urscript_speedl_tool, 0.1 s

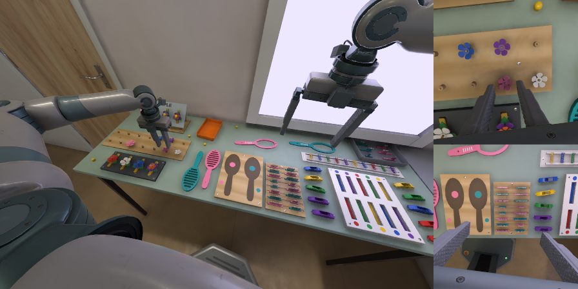R 268 296 306, 0 100 0, 93 0 -36, 128. L -266 535 488, 0 100 0, 98 0 -18, 39. Base. Camera 592, 0 74 67, 100 0 0

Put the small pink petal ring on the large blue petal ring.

speedl(in_tool([-0.003, 0.001, -0.001, 0.00, 0.00, 0.00]), a=5) # right
rq_move(0) # right
speedl(in_tool([-0.001, 0.000, 0.080, 0.00, 0.00, 0.00]), a=5) # left
rq_move(177) # left
set_base([0.000, 0.000, 0.00])
